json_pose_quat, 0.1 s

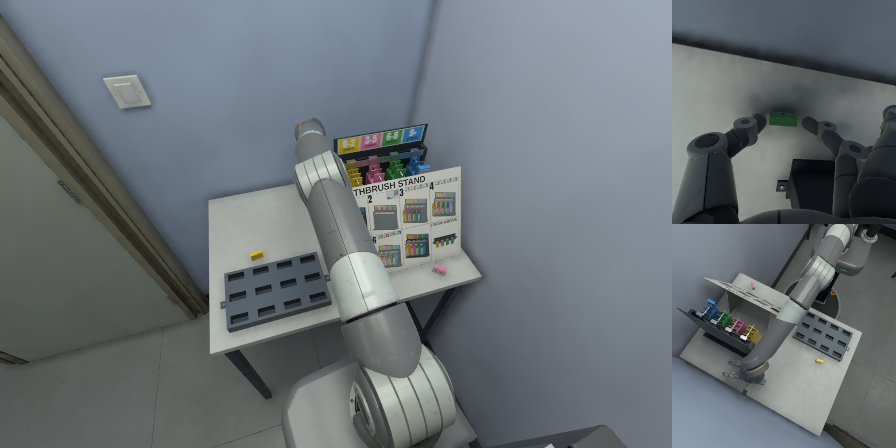R 856 -158 42, 20 -13 -97, -1 -99 13, 48, tips 0 -36 176, 30 124 157, 0 35 178, -30 124 157. Base. Head -23 49. Camera 12 126 819, 60 -26 -75, -39 -92 0
{"arm": {"position": [0.856, -0.158, 0.042], "rotation": [0.065, 0.993, 0.000, 0.102], "gripper": 0.048, "thumb": [0.000, -0.036, 0.176], "index": [0.030, 0.124, 0.157], "middle": [0.000, 0.035, 0.178], "ring": [-0.030, 0.124, 0.157]}, "base": [0.000, 0.000, 0.000], "head": [-0.404, 0.854]}

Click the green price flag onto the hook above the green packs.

{"arm": {"position": [0.856, -0.158, 0.031], "rotation": [0.064, 0.993, -0.001, 0.103], "ring": [-0.030, 0.124, 0.158]}, "head": [-0.402, 0.854]}
